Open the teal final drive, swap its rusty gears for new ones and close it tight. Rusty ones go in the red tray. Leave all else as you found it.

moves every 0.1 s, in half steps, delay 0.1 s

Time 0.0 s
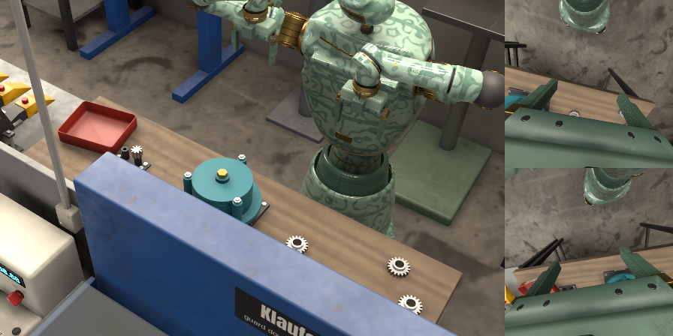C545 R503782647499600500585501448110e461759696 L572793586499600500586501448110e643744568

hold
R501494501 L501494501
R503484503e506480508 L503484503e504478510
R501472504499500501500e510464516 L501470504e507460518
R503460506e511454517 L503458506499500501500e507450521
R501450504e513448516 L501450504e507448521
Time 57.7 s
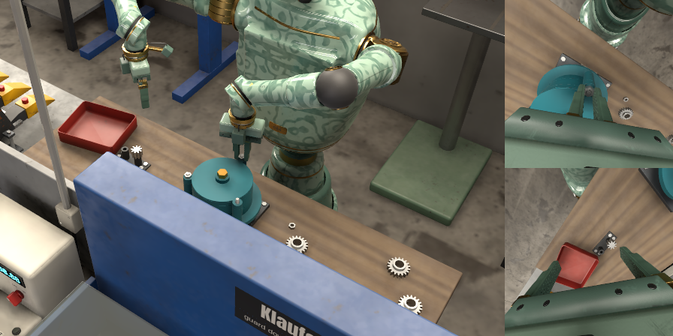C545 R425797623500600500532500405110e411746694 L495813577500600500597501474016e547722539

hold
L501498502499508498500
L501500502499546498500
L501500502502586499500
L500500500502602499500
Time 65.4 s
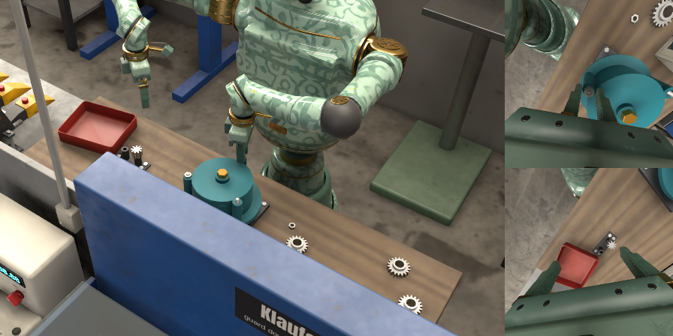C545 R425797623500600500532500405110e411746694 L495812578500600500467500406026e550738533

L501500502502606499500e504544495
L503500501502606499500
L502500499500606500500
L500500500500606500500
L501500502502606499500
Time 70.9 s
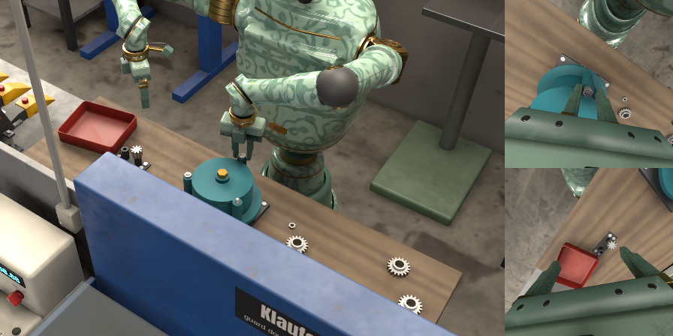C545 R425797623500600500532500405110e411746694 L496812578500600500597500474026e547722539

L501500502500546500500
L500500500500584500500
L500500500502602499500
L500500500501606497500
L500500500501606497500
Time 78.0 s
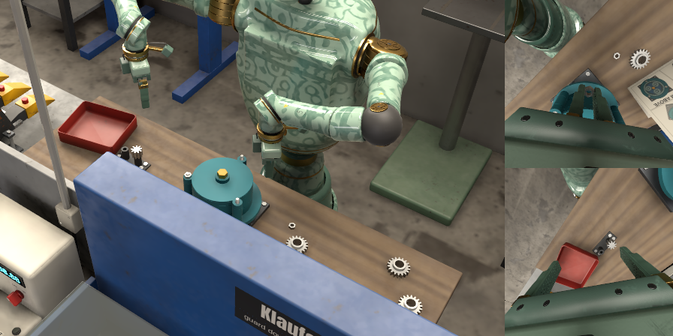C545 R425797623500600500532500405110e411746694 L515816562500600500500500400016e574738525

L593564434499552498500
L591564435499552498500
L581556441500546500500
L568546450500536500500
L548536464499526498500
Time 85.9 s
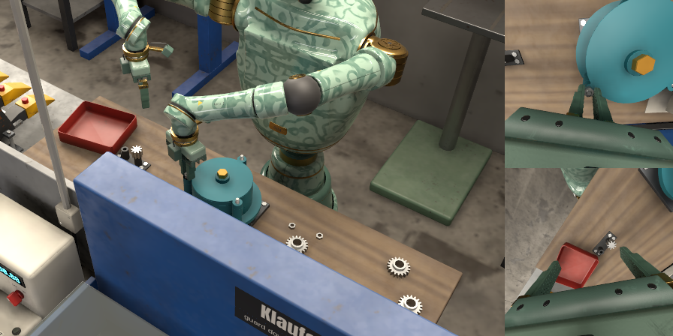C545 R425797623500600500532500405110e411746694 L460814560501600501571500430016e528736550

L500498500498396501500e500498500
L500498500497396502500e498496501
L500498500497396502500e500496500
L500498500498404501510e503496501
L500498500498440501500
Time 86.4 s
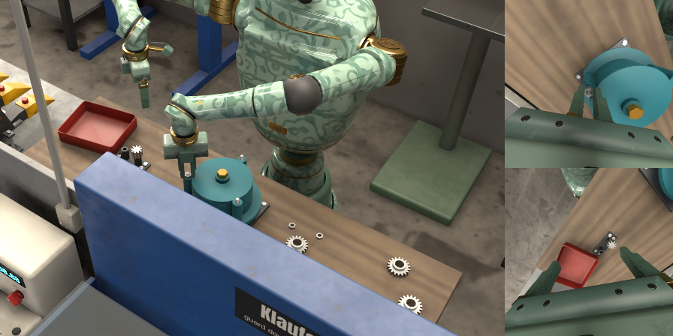C545 R425797623500600500532500405110e411746694 L460814560500600500598500520016e528736550

hold
L501498502500498500500
L500498500500508500500
L500500500500544500500
L503500501502584499500
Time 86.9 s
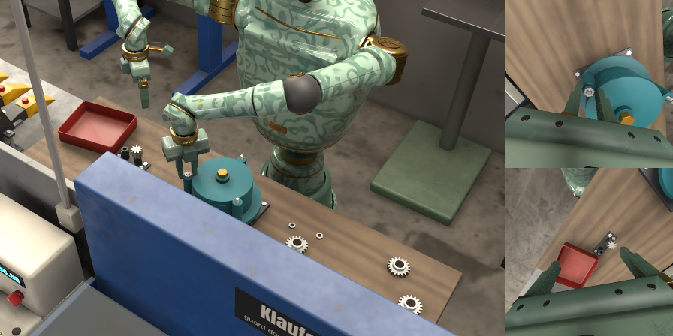C545 R425797623500600500532500405110e411745694 L460813560500600500595500531026e528735550

L503500501502602499500
L500500500502606499500
L500500500502606499500
L500500500500606500500
L503500501500606500500
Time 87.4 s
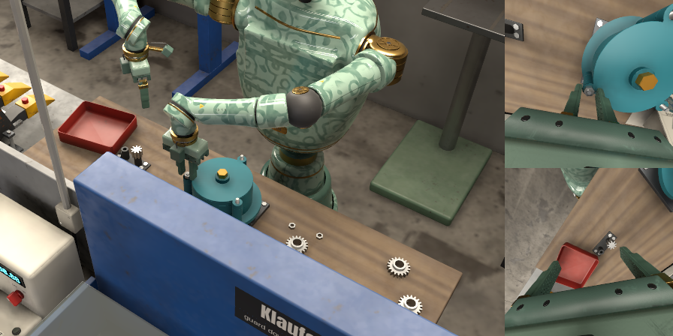C545 R425797623500600500532500405110e411745694 L460813560500600500579500439026e530743547

L503500501502606499500
L500500500502606499500
L500500500502606499500e497520499
L501500502500606500500
L501498502500606500500
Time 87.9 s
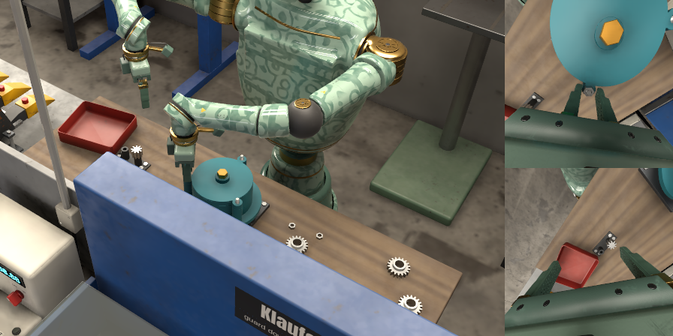C545 R425798623500600500532500405110e411746694 L460814560500600500491500400026e531750546

L500498500500606500500
L500500500502606499500
L500500500501606497500
L501500502499606498500
L501500502500606500500
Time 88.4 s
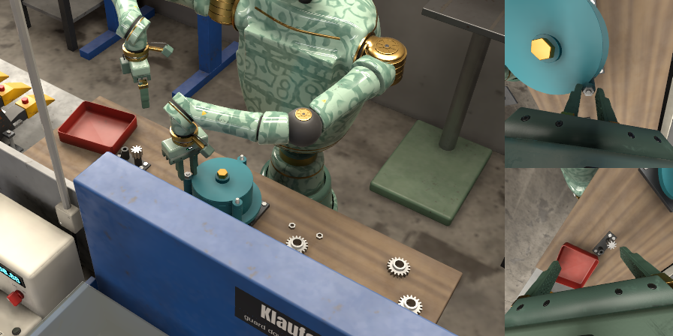C545 R425797623500600500532500405110e411746694 L460813560501600500411501455026e531757546

L500500500502606499500
L502500499502606499500
L501500502500606500500
L501500502500606500500
L500498500502606499500
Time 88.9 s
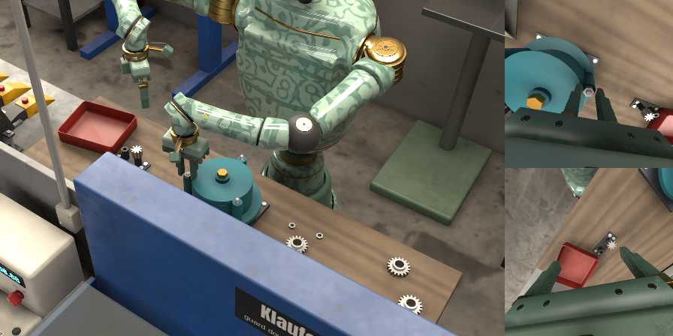C545 R425797623500600500532500405110e411746694 L460813560500600500414500551026e531764547

L500500500502606499500
L501500502500606500500
L501500502500606500500
L500500500502598499500
L500498500500560500500
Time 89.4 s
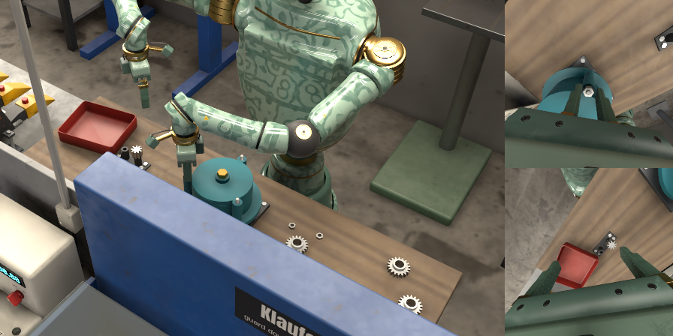C545 R425797623500600500532500405110e411746694 L460813560500600500497500600026e531769549

L500498500500520500500
hold
L501500502500500500474
L501500502
hold
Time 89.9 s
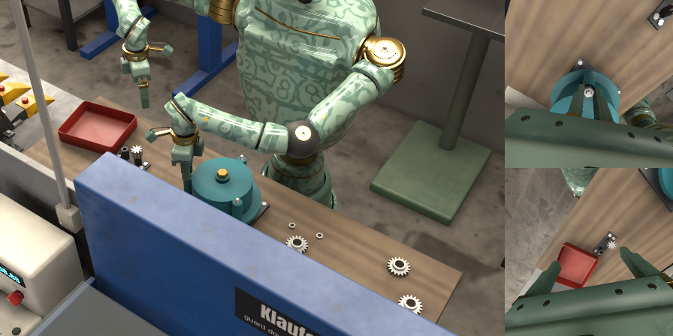C545 R425797623500600500532500405110e411746694 L460813560500600500515500599016e531771550

hold
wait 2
L501500502500456500500
L501500502498410501500
L501500502498394501500
L501500502498394501500
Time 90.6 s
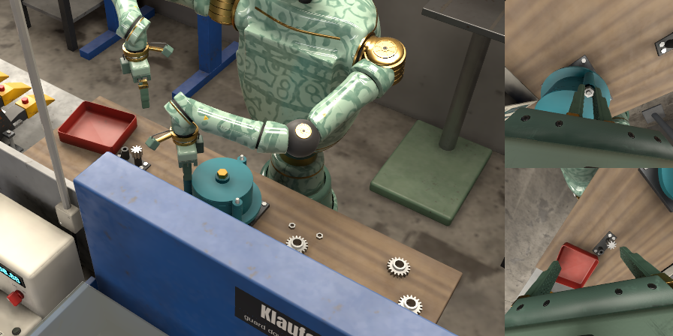C545 R425797623500600500532500405110e411746694 L460813560500600500472500596016e531769549

L501500502498394501500
L501500502498394501500
L501500502498394501500
L501498502498394501500
L499498503498394501500
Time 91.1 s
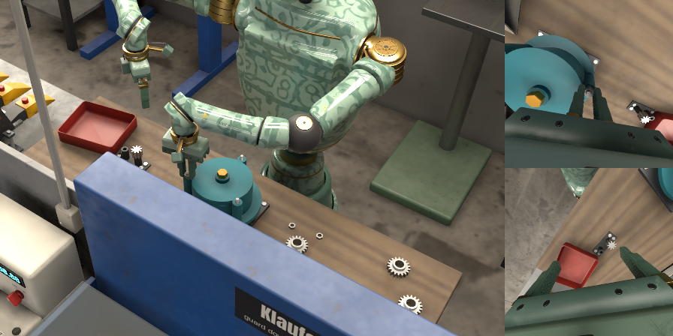C545 R425797623500600500532500405110e411746694 L460813560500600500404500527016e531763547

L499498503498394501500
L499498503499394503500
L499498503499394503500
L499498503499394503500
L499498503498394501500
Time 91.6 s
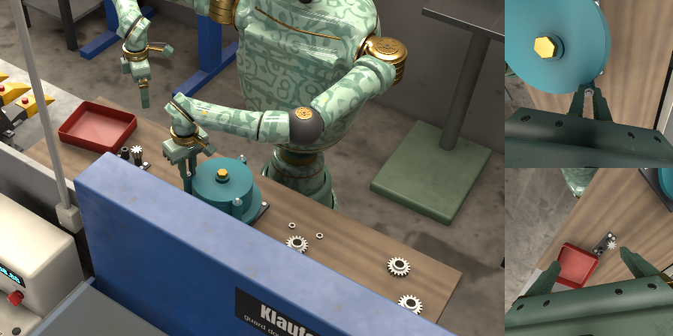C545 R425797623500600500532500405110e411746694 L460813560500600500426500433016e531756546

L499498503498394501500
L498498501498394501500
L498498501499396503500
L498498501498396501500
L498498501498394501500
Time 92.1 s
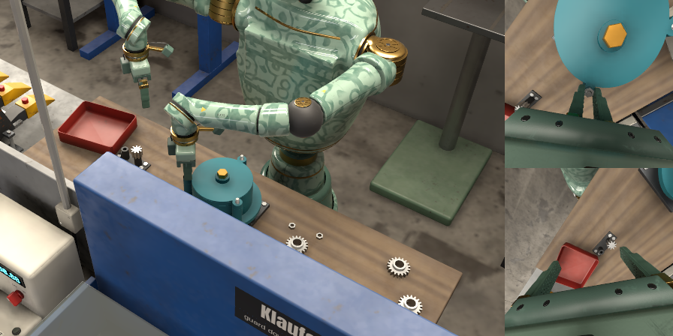C545 R425797623500600500532500405110e411746694 L460813560500600501516500401016e531749546

L498498501497394502500
L498498501497394502500
L500498500498394501500
L500498500498394501500
L500498500498394501500
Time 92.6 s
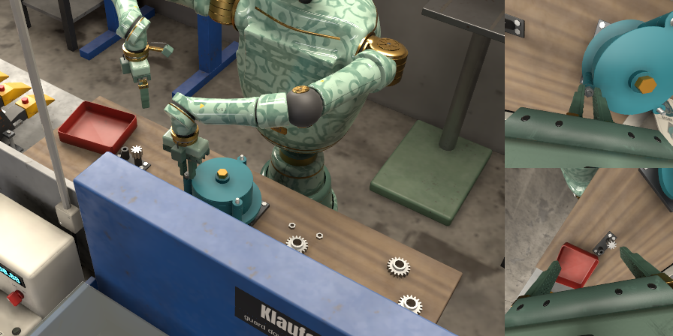C545 R425797623500600500532500405110e411746694 L460813560500600501592500461016e530742547

L500498500498394501500
L500498500498402501510
L500498500497438499500e494476513
hold
hold
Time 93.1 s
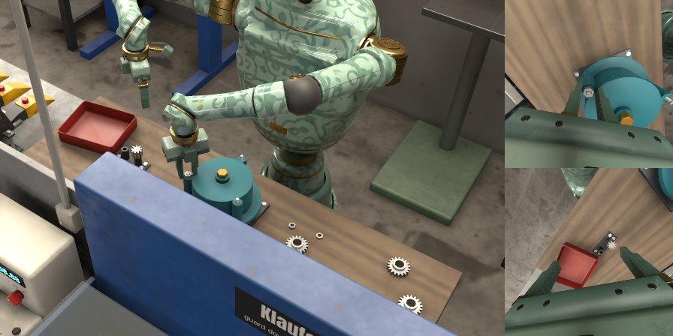C545 R425797623500600500532500405110e411746694 L460813560500600500593500537026e528736550

L502498499500508500500
L502498499500546500500
L500500500500586500500
L501500502502602499500
L501500502502604499500
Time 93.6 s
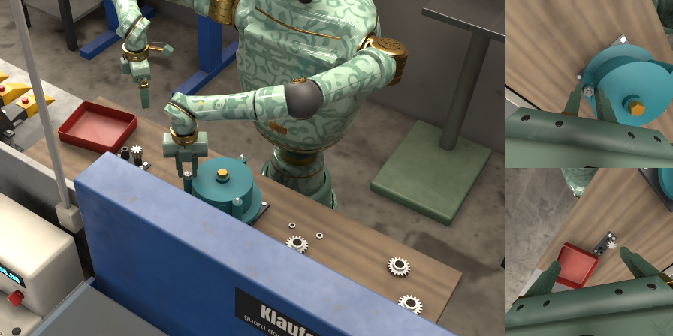C545 R425797623500600500532500405110e411746694 L460813560500600500600500495026e529738549

L500500500502606499500
L502500499502606499500
L502500499500606500500
L501500502500606500500e504520495
L501500502502606499500
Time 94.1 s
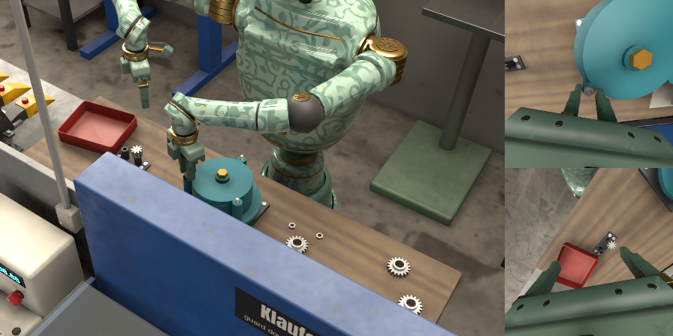C545 R425797623500600500532500405110e411746694 L460813560500600500549500413026e531746546

L500500500502606499500
L500500500500606500500
L501500502500606500500
L500500500502606499500
L502500499501606497500
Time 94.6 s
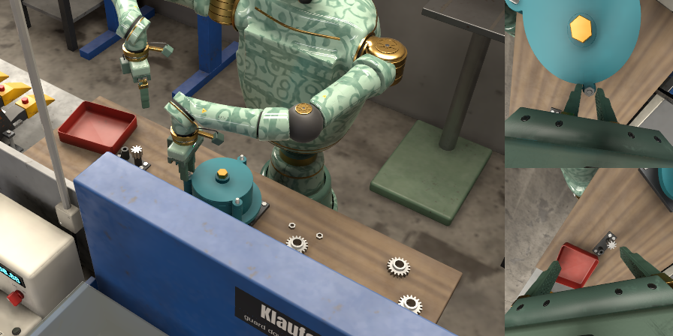C545 R425797623500600500532500405110e411746694 L460813560500600500452500412026e531753545

L501500502499606498500
L501498502500606500500
L500498500502606499500
L500500500502606499500
L501500502500606500500
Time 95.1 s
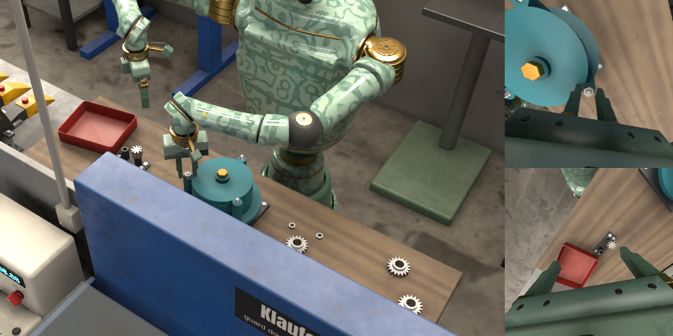C545 R425797623500600500532500405110e411746694 L460813560500600500400500493026e531760546

L501500502500606500500
L500500500502606499500
L500500500502606499500
L500500500500606500500
L501500502500606500500
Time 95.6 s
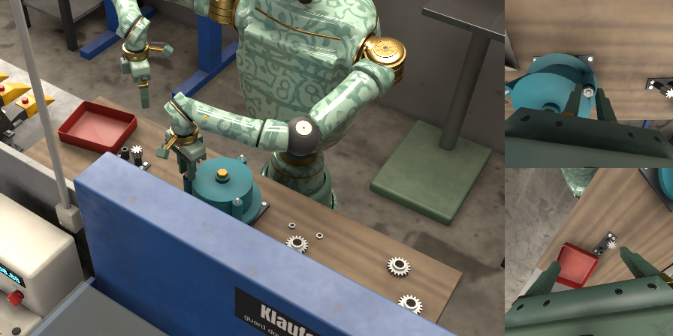C545 R425797623500600500532500405110e411746694 L460813560500600500441500581026e531766548

L501498502500606500500
L500500500500598500500
L500500500500560500500
L501500502499520498500
hold
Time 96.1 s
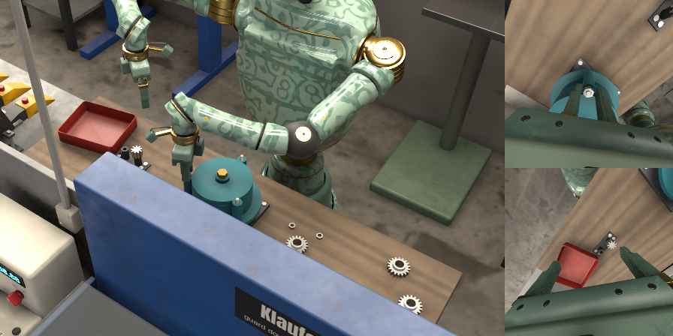C545 R425797623500600500532500405110e411746694 L460813560500600500514500599026e531771550

L502498499500500500474
hold
hold
hold
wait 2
L501500502500454500500
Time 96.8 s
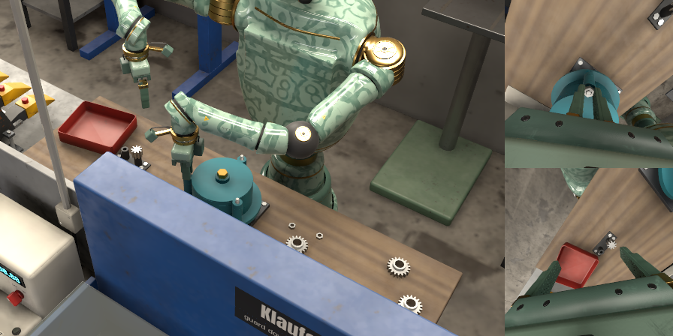C545 R425797623500600500532500405110e411746694 L460813560500600500515500599016e531771550

L501500502500410500500
L501500502498396501500
L501500502498394501500
L501500502498394501500
L501500502498394501500
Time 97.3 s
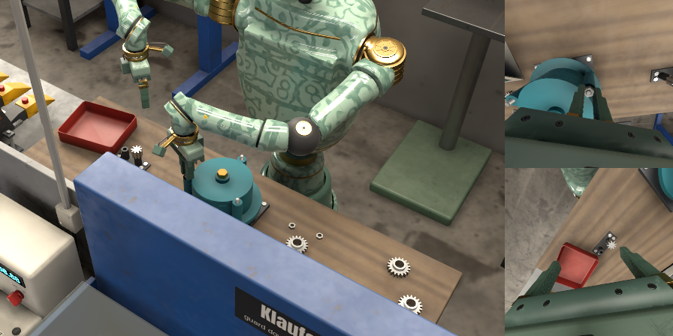C545 R425797623500600500532500405110e411746694 L460813560500600500436500577016e531766548

L501500502498394501500
L501498502498394501500
L501498502498394501500
L499498503498394501500
L499498503498394501500
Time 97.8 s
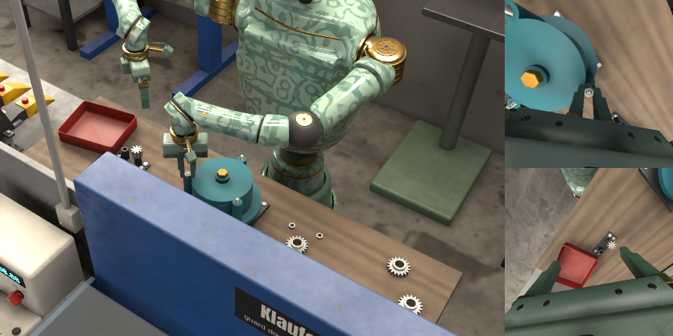C545 R425797623500600500532500405110e411746694 L460813560500600500401500487016e531760546

L499498503498394501500
L499498503498394501500
L499498503498394501500
L499498503498394501500
L498498501497394502500
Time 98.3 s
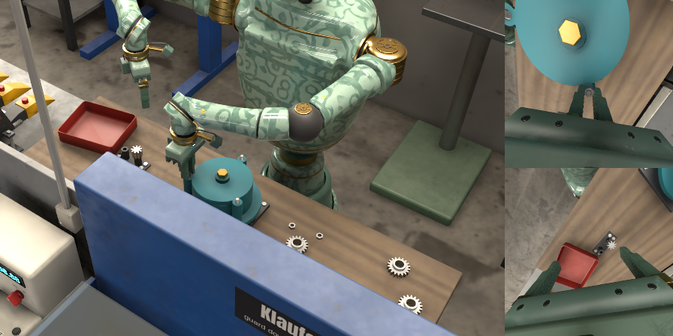C545 R425797623500600500532500405110e411746694 L460813560501600500458501409016e531753546

L498498501497394502500
L498498501497394502500
L498498501498394501500
L498498501498394501500
L500498500497396502500
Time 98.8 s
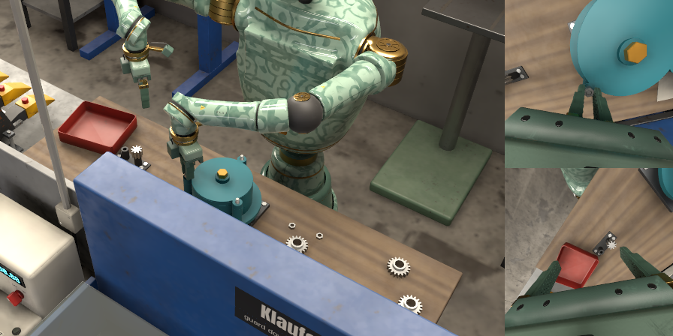C545 R425797623500600500532500405110e411746694 L460813560501600501554500416016e530746546

L500498500497396502500
L500498500498394501500
L500498500498394501500
L500498500498394501500
L500498500498400501510
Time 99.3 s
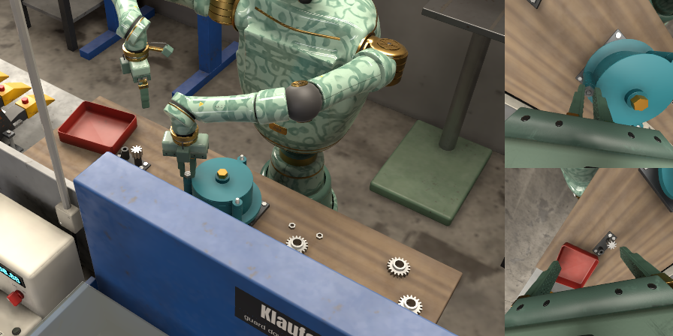C545 R425797623500600500532500405110e411746694 L460813560500600501600500500016e529739548

L500498500498438501500
hold
hold
L502498499500508500500
L502498499500544500500
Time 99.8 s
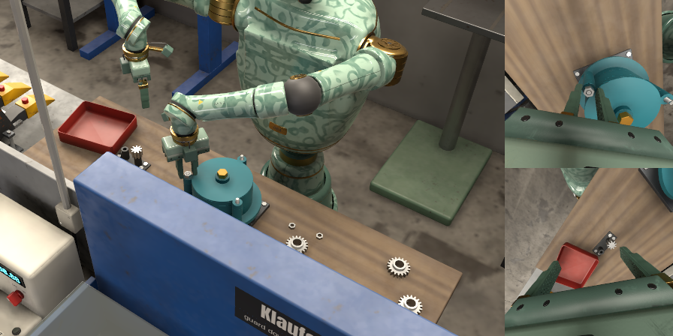C545 R425797623500600500532500405110e411746694 L460813560500600500593500536026e529736549

L500500500500584500500e504518492
L501500502500604500500
L501500502502606499500
L500500500501606497500
L502500499500606500500
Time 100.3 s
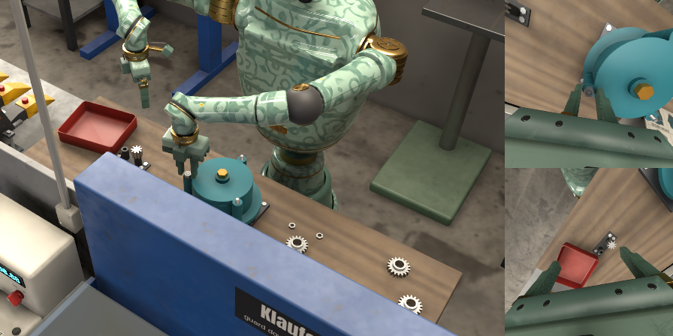C545 R425797623500600500532500405110e411746694 L460813560500600501590500456026e530741547

L501500502500606500500
L501500502502606499500
L500500500502606499500
L500500500500606500500
L500500500500606500500
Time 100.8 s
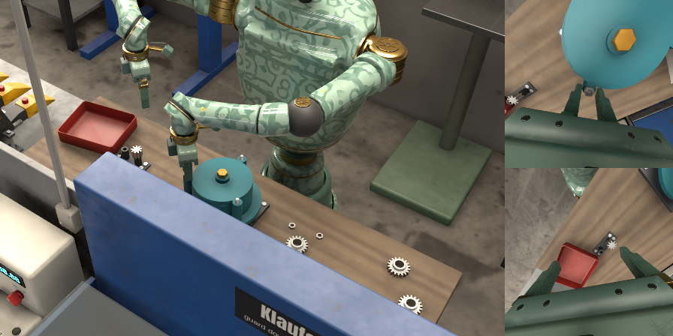C545 R425797623500600500532500405110e411746694 L460813560500600501511501401026e531749546

L500498500500606500500e500518500
L501500502501606497500
L501500502501606497500
L501500502500606500500
L502500499500606500500
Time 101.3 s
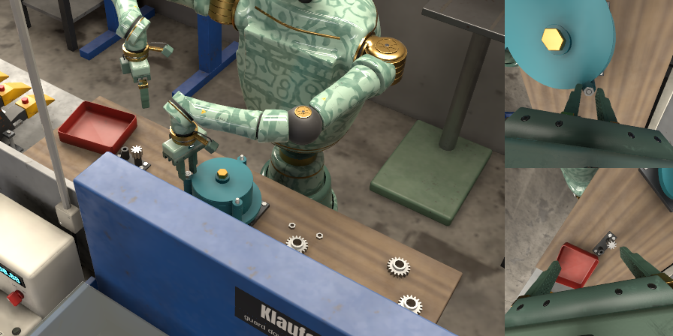C545 R425797623500600500532500405110e411746694 L460813560500600500422501438026e531756546

L502500499502606499500
L500500500502606499500
L501500502500606500500
L501498502500606500500
L500498500502604499500
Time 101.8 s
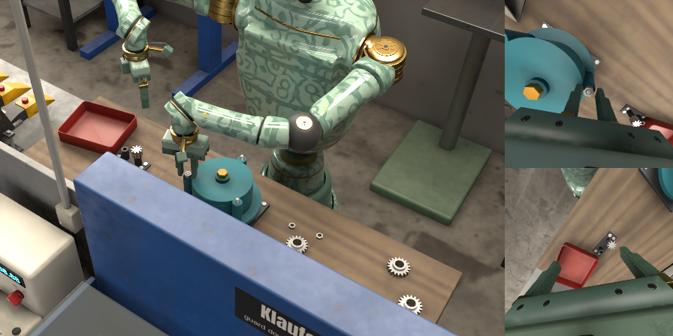C545 R425797623500600500532500405110e411746694 L460813560500600500406500533026e531762547

L500500500502604499500
L500500500500606500500
L501500502500608500500
L501500502500606500500
L501500502500598500500
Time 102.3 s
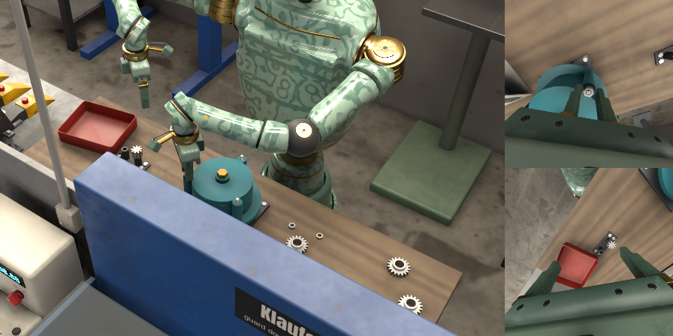C545 R425797623500600500532500405110e411746694 L460813560500600500478500597026e531768549

L500498500500562500500
hold
hold
L501500502499500498474
hold
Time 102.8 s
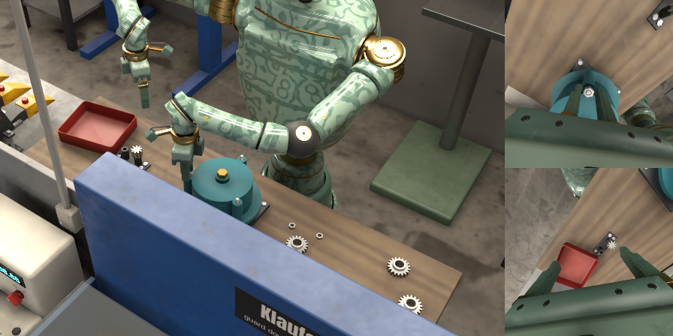C545 R425797623500600500532500405110e411746694 L460813560500600500515500599026e531771550

hold
hold
hold
hold
L501498502501454502500
L501498502499410503500
